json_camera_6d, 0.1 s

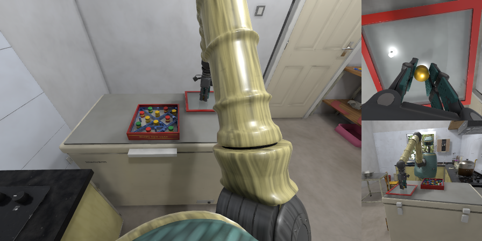R 160 -159 929, 0 77 64, 40 -59 70, 29. Base. Head -43 40. Camera 1386, 0 -77 -64
{"arm": {"position": [0.160, -0.159, 0.929], "rotation": [-0.917, -0.258, 0.303, 0.398, -0.589, 0.704], "gripper": 0.029}, "base": [0.000, 0.000, 0.000], "head": [-0.742, 0.696]}

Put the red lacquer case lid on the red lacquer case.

{"arm": {"position": [0.151, -0.187, 0.896], "rotation": [-0.918, -0.257, 0.303, 0.397, -0.591, 0.702], "gripper": 0.021}, "base": [0.000, 0.000, 0.000], "head": [-0.742, 0.696]}
